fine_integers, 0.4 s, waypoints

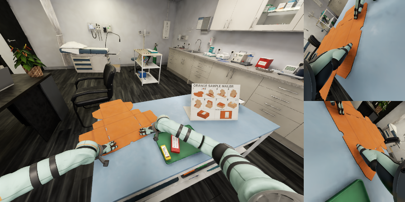R 535 -216 0, -9 -6 -99, 86 50 -11, 26, tips 47 87 62, 22 120 82, 4 130 84. L 501 49 0, -9 6 -99, -86 50 11, 25, tips 46 -87 63, 22 -119 82, 4 -130 84. Base. Head -23 26. Camera 154 -37 587, 75 -35 -56, -38 -92 6
53505,-21595,-20,-15431,-26766,1540,2585,4651,8695,6232,2239,12029,8206,403,13050,8360,50077,4895,28,15392,-26727,-1476,2488,4626,-8740,6270,2207,-11944,8245,377,-13031,8399,0,0,0,-3974,4619

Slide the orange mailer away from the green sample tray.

50308,-17265,-647,-15361,-26369,2040,1113,4651,8688,6240,2236,12116,8113,833,11460,9857,47928,9640,-702,15228,-26509,-2037,992,4611,-8688,6325,2271,-12012,8177,-26,-11105,10026,3,6,1,-3954,4623
